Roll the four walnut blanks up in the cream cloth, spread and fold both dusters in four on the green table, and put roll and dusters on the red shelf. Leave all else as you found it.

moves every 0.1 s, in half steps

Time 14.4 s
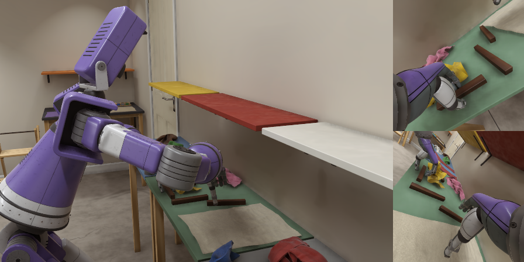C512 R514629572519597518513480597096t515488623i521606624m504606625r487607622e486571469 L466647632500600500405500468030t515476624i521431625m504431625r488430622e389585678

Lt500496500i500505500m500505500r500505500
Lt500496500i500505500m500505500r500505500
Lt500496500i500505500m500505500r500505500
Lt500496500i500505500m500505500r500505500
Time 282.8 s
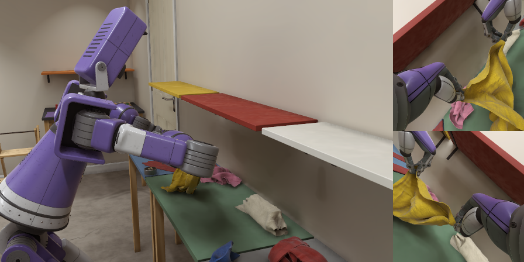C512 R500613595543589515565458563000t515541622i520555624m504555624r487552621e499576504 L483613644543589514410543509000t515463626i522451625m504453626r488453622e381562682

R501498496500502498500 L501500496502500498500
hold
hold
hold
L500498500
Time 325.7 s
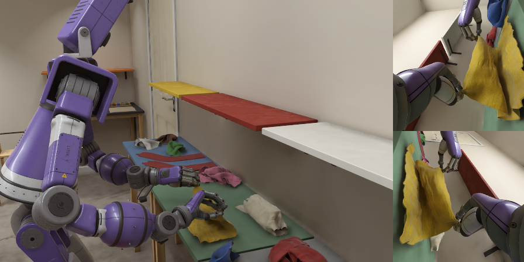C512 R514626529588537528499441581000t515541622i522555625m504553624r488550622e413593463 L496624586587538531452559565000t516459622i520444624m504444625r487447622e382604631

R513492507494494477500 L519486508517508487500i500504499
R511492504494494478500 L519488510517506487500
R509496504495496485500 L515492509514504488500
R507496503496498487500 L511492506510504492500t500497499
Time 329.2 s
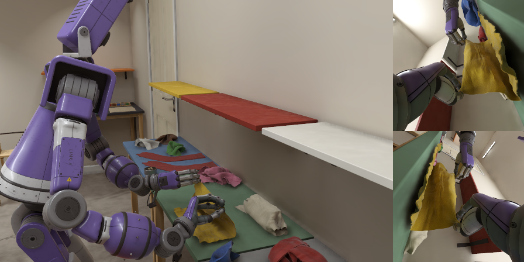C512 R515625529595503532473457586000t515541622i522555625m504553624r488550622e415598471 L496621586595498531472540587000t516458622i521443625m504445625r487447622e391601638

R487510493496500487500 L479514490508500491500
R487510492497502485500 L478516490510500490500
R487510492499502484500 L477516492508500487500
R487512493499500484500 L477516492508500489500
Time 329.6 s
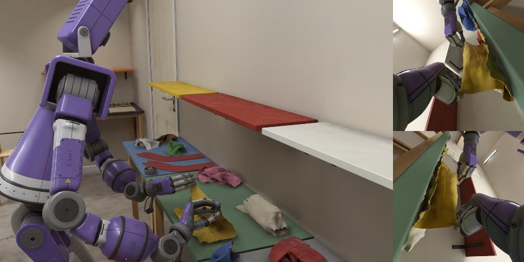C512 R511627527595493531469463587000t515541622i522555625m504553624r488550622e413599473 L491624584594487531475536590000t516458622i521443625m504445625r487447622e390602636

R487514493499500484500 L479518492508498489500
R487514493499500484500 L481518490508498487500
R487514492499500484500 L481518490508500487500
R487514492501502484500 L483520493508500487500
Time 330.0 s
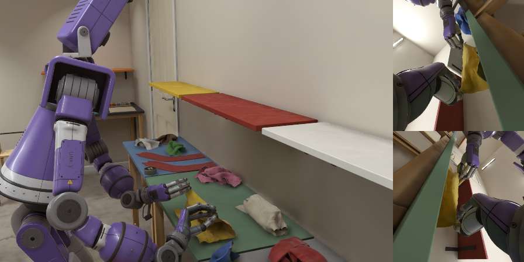C512 R509628526593482531464467587000t515541622i522555625m504553624r488550622e414601476 L486627582592477530478533592000t516458622i521443625m504445625r487447622e391603633

R500500500500500500500 L506498501500500502500
L513488505
L507492503
hold
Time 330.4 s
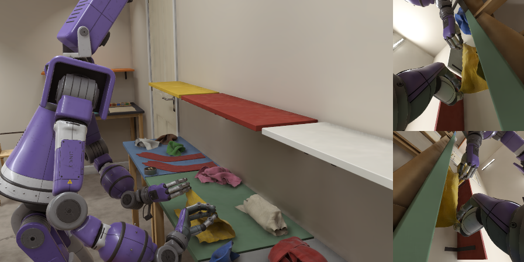C512 R509628526593482531464467587000t515541622i522555625m504553624r488550622e414601476 L487627582593478530478533592000t516458622i521443625m504445625r487447622e391603634

hold
R506498501501500506500 L508496501497500504500
R509494504500500510500 L513492505494500509500
R513488507499500514500 L519486510493500513500
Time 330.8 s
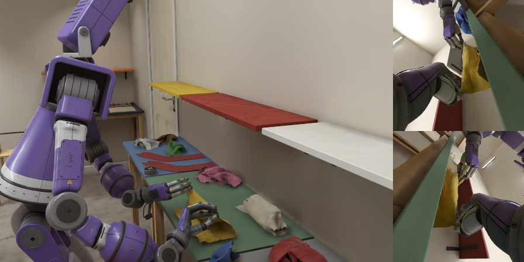C512 R510628526594485531465466587000t515541622i522555625m504553624r488550622e414600475 L489626582593481531477534591000t516458622i521443625m504445625r487447622e391603634

R515486509499500518500 L522484512493500517500
R517484509498500522500 L528480513490500519500
R519484510498500522500 L528480513490500519500
R519486508498500520500 L526482513490500519500
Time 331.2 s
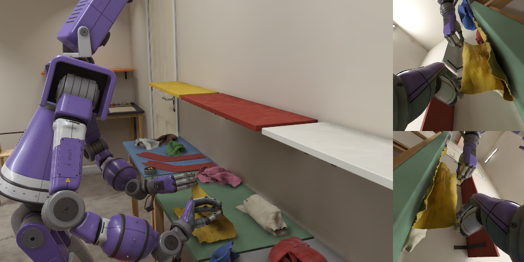C512 R513625528595499531471462588000t515541622i522555625m504553624r488550622e414598471 L494623585595495532472536589000t516458622i521443625m504445625r487447622e390601637

R521488508501500518500 L528486513493500517500
R521490508499500518500 L528488511493500515500
R522494510499500518500 L528488511493500513500
R522496510499500516500 L530492512492500513500
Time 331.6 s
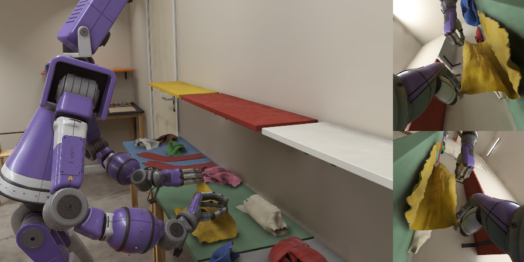C512 R517624530594511531476460588000t515541622i522555625m504553624r488550622e417596467 L499621587595507532468537587000t516458622i521443625m504445625r487447622e390601638

R522496510499500516500 L532494514492500513500
R522498510497500514500 L532496514494500511500
R525500509497500514500 L530496512496500511500
R521504508497500514500 L526502511496500509500
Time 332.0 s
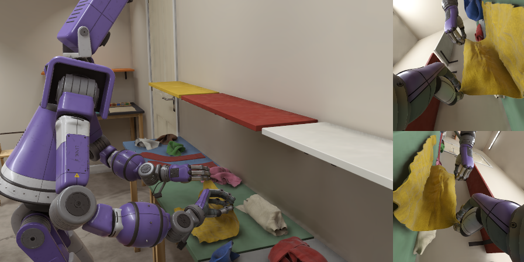C512 R522624532593522531480458589000t515541622i522555625m504553624r488550622e423594465 L506620590594516531465539585000t516458622i521444625m504445625r487447622e393601637

R517502505498500512500 L521504508496500509500
R511506504498500510500 L513508507497500507500
R507508503498500510500 L507510503497500507500
R502512500500500510500 L502514500499500508500
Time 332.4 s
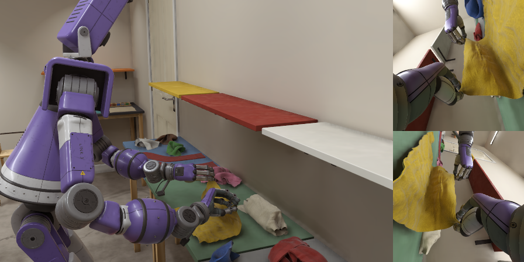C512 R525626533590531530485458589000t515541622i522555625m504553624r488550622e427592463 L510621592592524530462539584000t516458622i521444625m504445625r487447622e394602636

R498512498500500508500 L494518497499500508500
R493516495501502506500 L487524495499500506500
R489518494499502504500 L483526493501500506500
R487518493499500504500 L481528492
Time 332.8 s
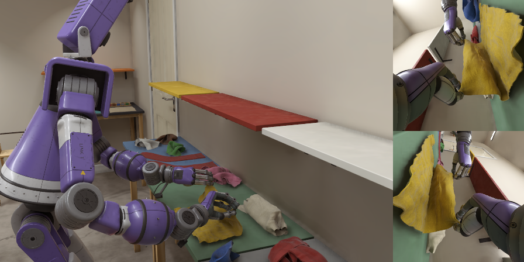C512 R524629533589535530487457589000t515541622i522555625m504553624r488550622e426592463 L508626590591529530460537584000t516458622i521444625m504445625r487447622e392602635

R487518493501500506500 L481524490501500504500
R489516494 L485522493501500504500
R493510497 L489514494
L494508497500500502500
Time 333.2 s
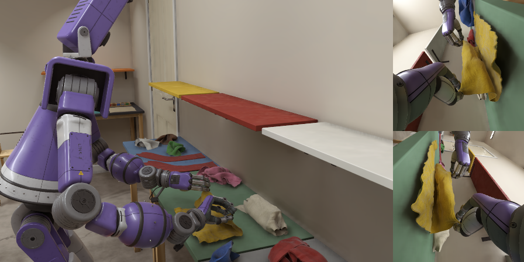C512 R522632532588537530489456589000t515541622i522555625m504553624r488550622e425592463 L504631589590531531459536584000t516458622i521444625m504445625r487447622e391603634

R500502500500500502500 L498504500
hold
R500500500500500500500
hold
R496502497 L498504500
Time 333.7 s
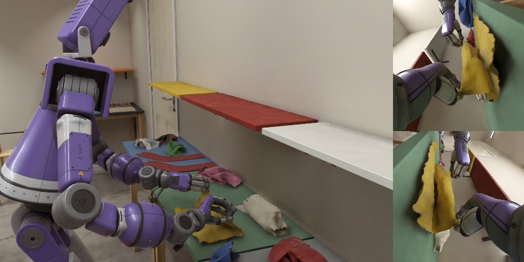C512 R522632532588538530489456589000t515541622i522555625m504553624r488550622e425592463 L504631589590531530459536584000t516458622i521444625m504445625r487447622e390603633

R493508497 L494508497
R487512493 L493514497502502500500
R483516493 L491520496
R481518492 L489520496504502501500
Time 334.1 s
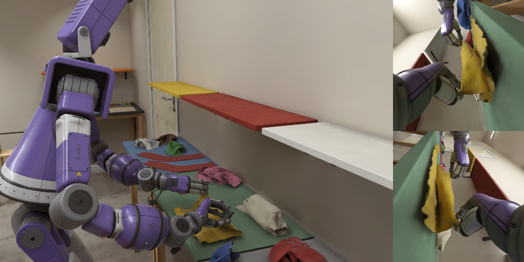C512 R519634530588538530489456589000t515541622i522555625m504553624r488550622e423592463 L503634588590531530460535585000t516458622i521444625m504445625r487447622e391603634

R481516492 L487520493
R481516490 L487520493502500500500
R481516490 L487520493502500498500
R481514492500500498500 L487516493505500497500
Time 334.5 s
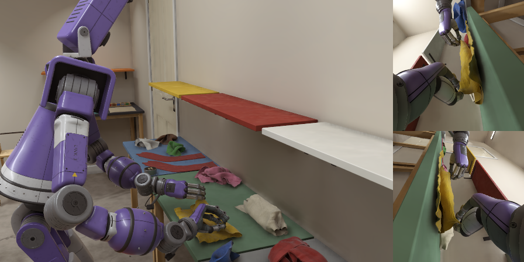C512 R515638529588538530489456589000t515541622i522555625m504553624r488550622e420593463 L500638587590530530460534586000t516458622i521444625m504445625r487447622e390603634

R479514492 L487516493505500497500
R479514492500500498500 L483516493505500497500
R479512490 L483512493505502495500
R479512490500500498500 L481514492505502493500
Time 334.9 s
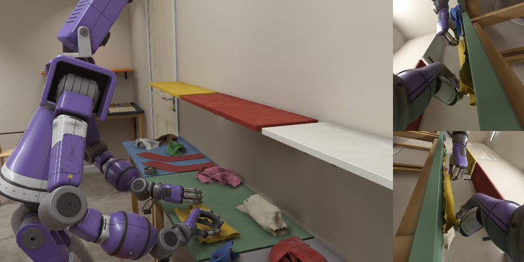C512 R511641527588537530488456589000t515541622i522555625m504553624r488550622e416593464 L497641585592526531462531587000t516458622i521444625m504445625r487447622e390603634

R479510492501500496500 L483512493505500493500
R483510493 L485510493503500494500
R489508496 L489506496503500496500
R494504497
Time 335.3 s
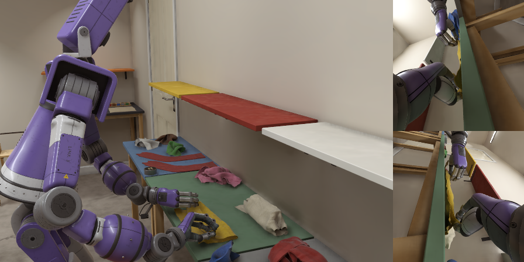C512 R507643525589535530487456589000t515541622i522555625m504553624r488550622e413594465 L494643584593522531464531588000t516458622i521444625m504445625r487447622e390603633

hold
L500500500
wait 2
R498500500502500498500 L498500500500500498500
L494502497503500496500
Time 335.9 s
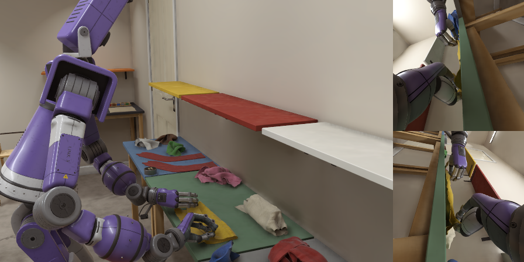C512 R507643525589535530487456589000t515541622i522555625m504553624r488550622e413594465 L493643584593521531464530588000t516458622i521444625m504445625r487447622e390603633

R496502497 L489502496503500494500
R494502497 L485502493503500493500
R493502497500500498500 L485504495506500491500
R492500499 L487504495506500491500
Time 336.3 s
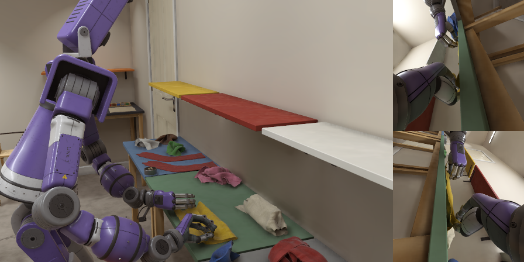C512 R506643525589534530487455588000t515541622i522555625m504553624r488550622e412594465 L491643583594515532465530589000t516458622i521444625m504445625r487447622e389603633

R492500499500500498500 L485502493506502491500
R493500497500500498500 L485504493503502493500
R494502497500500498500 L487504495503500493500i500504499
R494502497500500498500 L487502495506500491500
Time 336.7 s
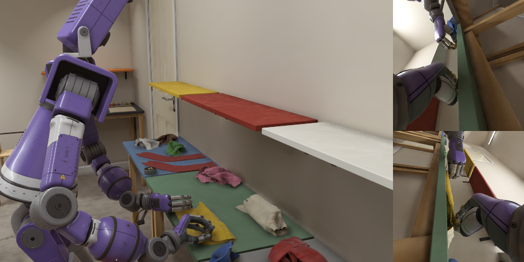C512 R504643524590532530486455588000t515541622i522555625m504553624r488550622e410594465 L488644581595508531468529590000t516458622i521444625m504445625r487447622e389604632

R494500497 L487502495505500493500r500501500
R496500497500500498500 L491502496503500494500
R498500500 Lt500497499
hold
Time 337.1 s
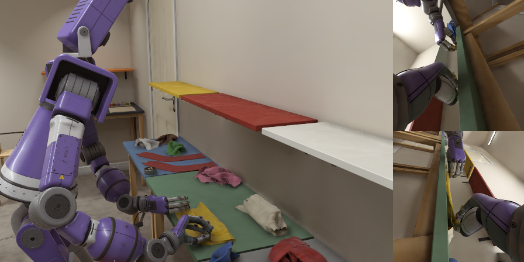C512 R504643524590531530486455588000t515541622i522555625m504553624r488550622e410594466 L486644580595504531469528591000t516458622i521444625m504445625r487448622e389604631

hold
L498498500
R496498497500500498500 L494496499503500496500
R494496497501500496500 L490496498505500495500
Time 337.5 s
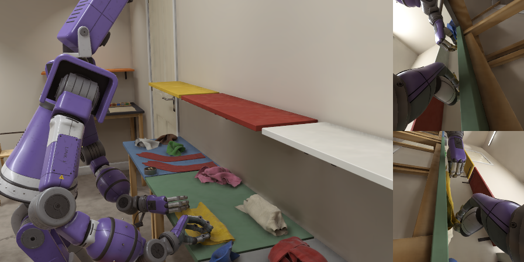C512 R503643524590530530485455588000t515541622i522555625m504553624r488550622e409594466 L485643580595502531469527591000t516458622i521444625m504445625r487448622e388604631

R494494497501500496500 L487494495505500493500
R494494499501500496500 L485492495504500491500
R493494497499500494500 L487492495504500491500
R493494497 L487492495506498491500
